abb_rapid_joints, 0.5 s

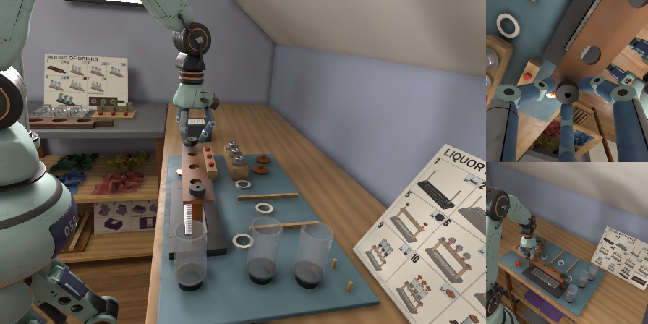R joints -19 10 121 -4 42 -162, 363 124 173, 0 0 -100, -100 -7 0, 35, tips 0 -25 146, 22 13 146, -22 13 146. Torso joints 284. Base. Camera 328 -634 449, 21 89 -41, 98 -20 7
MoveAbsJ [-18.7,10.3,120.9,-3.7,42.0,-162.4], vmax, fine, tool0;
g_MoveTo 34.8;
Set_thumb [0.0,-25.0,146.1];
Set_index [22.1,13.2,146.3];
Set_middle [-22.1,12.6,146.3];
Set_torso [284.3];
Set_base [0.0,0.0,0.0];

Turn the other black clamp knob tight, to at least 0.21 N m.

MoveAbsJ [-18.7,10.3,120.9,-3.5,42.0,-125.8], vmax, fine, tool0;
g_MoveTo 12.0;
Set_thumb [0.0,-16.7,143.7];
Set_index [11.1,6.8,142.5];
Set_middle [-11.2,6.6,142.5];
Set_base [-0.1,0.0,0.0];
